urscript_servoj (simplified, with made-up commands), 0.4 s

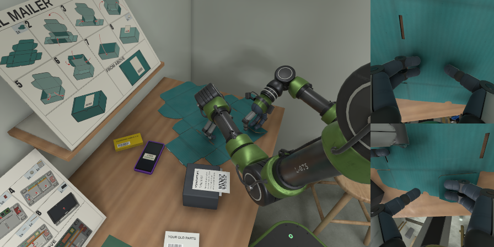R joints -2 3 96 62 -95 96, 477 -58 35, 1 37 -93, 7 -93 -37, 42, tips 0 -30 129, 12 29 131, -12 29 131. L joints -14 16 82 37 -86 108, 555 42 5, 0 3 -100, 6 -100 -3, 42, tips 0 30 129, 12 -29 131, -12 -29 131. Torso joints 578. Camera 62 541 740, 59 -41 -70, -58 -82 -1
right: servoj([-0.0345, 0.0533, 1.6791, 1.0862, -1.6568, 1.6724])
right: rq_move(170)
right: set_thumb([0.000, -0.030, 0.129])
right: set_index([0.012, 0.029, 0.131])
right: set_middle([-0.012, 0.029, 0.131])
left: servoj([-0.2390, 0.2790, 1.4294, 0.6374, -1.4923, 1.8906])
left: rq_move(170)
left: set_thumb([0.000, 0.030, 0.129])
left: set_index([0.012, -0.029, 0.131])
left: set_middle([-0.012, -0.029, 0.131])
set_torso([0.578])

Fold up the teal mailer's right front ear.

right: servoj([0.0092, 0.1173, 1.6500, 1.0982, -1.7090, 1.6831])
right: rq_move(171)
right: set_thumb([0.000, -0.030, 0.130])
left: servoj([-0.2510, 0.2835, 1.3981, 0.6147, -1.4741, 1.8920])
left: rq_move(138)
left: set_thumb([0.000, 0.046, 0.134])
left: set_index([0.012, -0.028, 0.130])
set_torso([0.577])
